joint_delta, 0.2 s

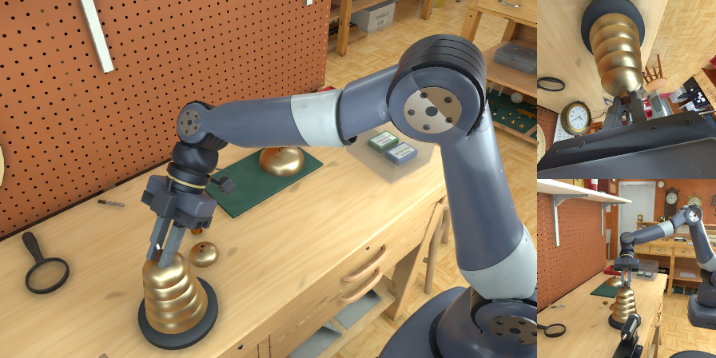R joints -28 36 71 42 69 -93, 463 376 181, -17 62 -77, -96 -28 -1, 17. Torso joints 411. Base. Camera 29 487 715, 58 -46 -67, -63 -77 -2

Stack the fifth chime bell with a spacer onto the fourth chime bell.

R500501500500499500483 B500500500
